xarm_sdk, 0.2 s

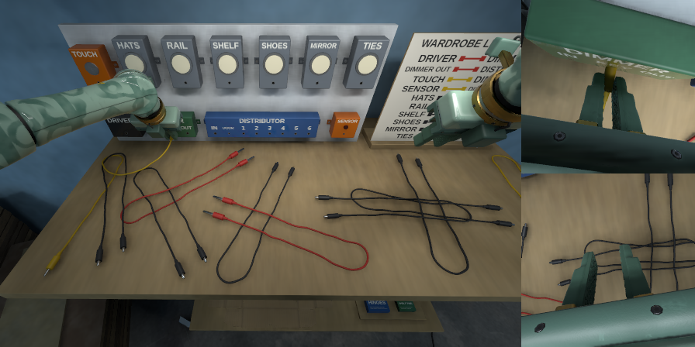R 507 -312 207, 51 1 -86, 0 -100 -1, 26. L 718 262 65, 49 1 -87, 0 -100 -2, 10. Base. Head 0 45. Camera 156 0 468, 71 0 -71, 0 -100 0
right.set_servo_cartesian([506.9, -312.0, 207.4, -179.1, -30.8, -0.3])
right.set_gripper_position(202)
left.set_servo_cartesian([717.7, 261.9, 65.0, -179.0, -29.4, -0.6])
left.set_gripper_position(79)
base.move(0.0, 0.0, 0.0)
head.move(0.1, 45.0)

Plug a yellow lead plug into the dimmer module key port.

right.set_servo_cartesian([508.5, -311.9, 206.6, -179.1, -30.8, -0.3])
left.set_servo_cartesian([718.5, 261.9, 64.3, -179.1, -30.4, -0.5])
left.set_gripper_position(187)
base.move(0.1, 0.0, 0.0)
